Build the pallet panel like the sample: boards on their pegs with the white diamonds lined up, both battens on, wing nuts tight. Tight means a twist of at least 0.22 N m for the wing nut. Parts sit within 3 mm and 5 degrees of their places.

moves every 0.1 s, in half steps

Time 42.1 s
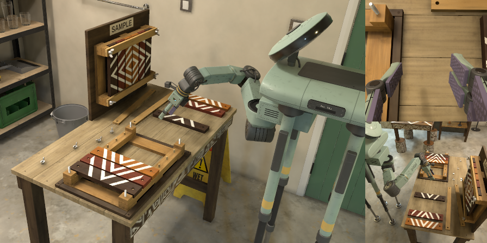C530 R498721656455587522545501589064e592688695

R559496621e620550506
R558496618502502501500e605548495
R558496622e598546488
R557496620
R557494620
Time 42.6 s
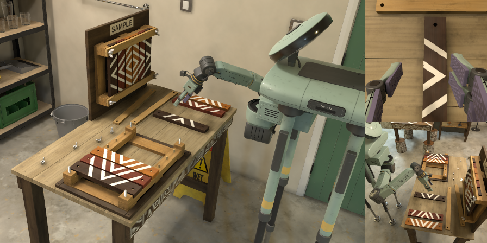C530 R514720689455586522545501589064e621701693

R558494618
R558494618502500501500
R558496618
R557496617
R557494620
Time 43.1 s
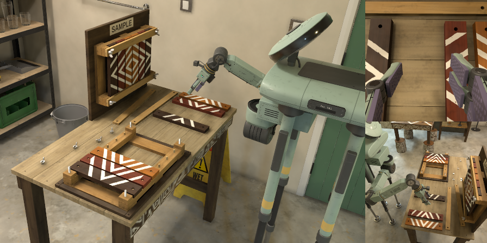C530 R530718720454586522545501589064e635708688

R558494618
R558496615
R553496610
R544496591
R532496568
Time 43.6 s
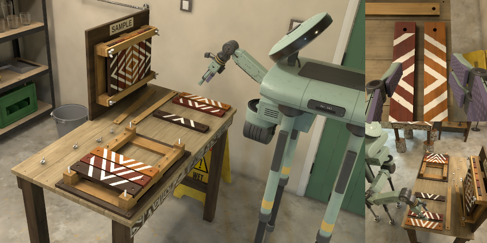C530 R545717748454586522545501589064e637707687

R517498538
R504500514
R497500501503500499500
hold
R499502497
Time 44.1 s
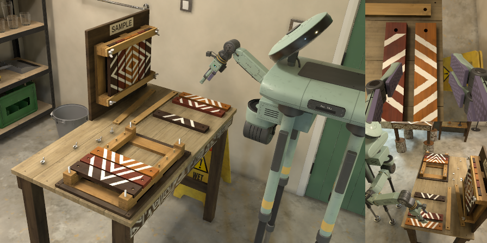C530 R546717752454586523545500589064e636707687

R501522498
R504546498e511538493
R508574498
R509590496
R509592496
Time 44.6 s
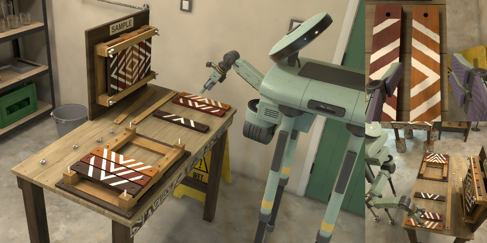C530 R547734751454586523545500589064e639717685

R506576497
R504560498
R501540498
R500520500
hold
